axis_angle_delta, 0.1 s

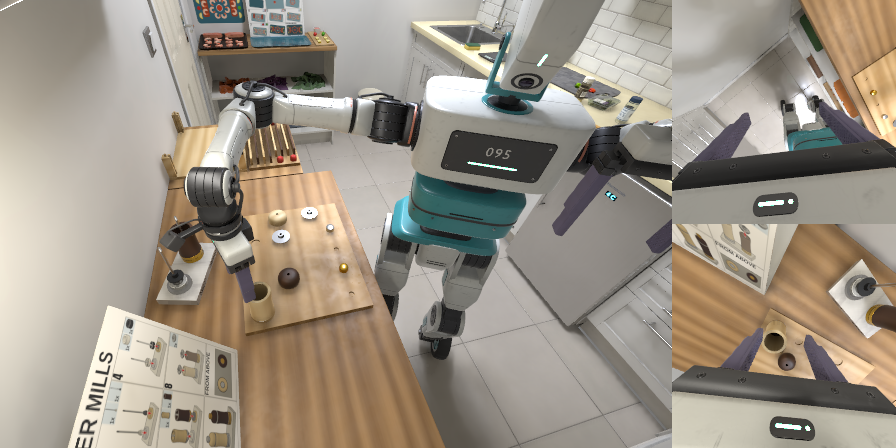R 437 -478 151, 0 0 -100, -66 -75 0, 77. L 345 140 382, 0 0 -100, 0 -100 0, 128. Base. Camera 762 -213 719, -69 -13 -71, -23 97 4

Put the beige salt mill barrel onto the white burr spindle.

right position: -0.5 2.3 -0.8; rotation: 1.00 -0.02 0.09 0.1
base: 0.0 0.0 0.0
